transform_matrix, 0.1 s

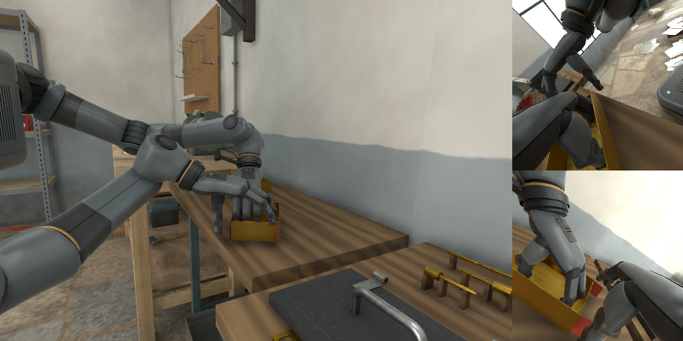R 582 -39 54, 36 2 -93, 90 -27 34, 96, tips 17 -13 122, 29 105 124, 6 107 125, -18 107 121. L 596 53 18, 0 0 -100, 22 97 0, 59, tips 17 -9 124, 27 -84 125, 6 -85 124, -16 -85 121. Base. Camera 461 -600 272, 25 95 -18, 97 -25 1
right matrix: 0.245 0.902 0.356 0.582 0.962 -0.271 0.024 -0.039 0.118 0.336 -0.934 0.054; gripper: 0.096; thumb: 0.017 -0.013 0.122; index: 0.029 0.105 0.124; middle: 0.006 0.107 0.125; ring: -0.018 0.107 0.121
left matrix: -0.974 0.224 0.005 0.596 0.224 0.974 -0.001 0.053 -0.005 0.001 -1.000 0.018; gripper: 0.059; thumb: 0.017 -0.009 0.124; index: 0.027 -0.084 0.125; middle: 0.006 -0.085 0.124; ring: -0.016 -0.085 0.121
base: 0.000 0.000 0.000

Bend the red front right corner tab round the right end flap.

right matrix: 0.243 0.903 0.356 0.594 0.962 -0.270 0.028 -0.044 0.121 0.335 -0.934 0.053; index: 0.030 0.107 0.123
left matrix: -0.974 0.225 0.005 0.591 0.225 0.974 0.003 0.052 -0.004 0.004 -1.000 0.003; gripper: 0.060; index: 0.027 -0.085 0.125; ring: -0.016 -0.086 0.121
base: 0.000 0.000 -0.001
